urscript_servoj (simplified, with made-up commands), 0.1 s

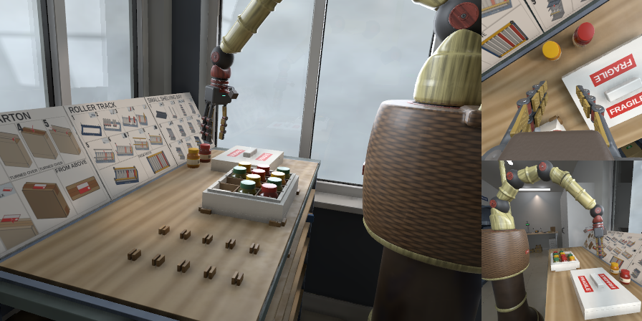R joints 9 46 29 61 -1 38 10, 755 -119 153, 9 -2 -100, -31 -95 0, 60. Torso joints 418. Base. Camera 102 972 395, 43 -87 -26, -89 -46 6
servoj([0.1609, 0.7953, 0.5121, 1.0725, -0.0144, 0.6623, 0.1673])
rq_move(140)
set_torso([0.418])
set_base([0.000, 0.000, 0.0000])

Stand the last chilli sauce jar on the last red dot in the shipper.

servoj([0.2129, 0.9495, 0.4138, 0.9007, -0.0038, 0.7667, 0.0632])
set_base([0.000, 0.000, 0.0001])
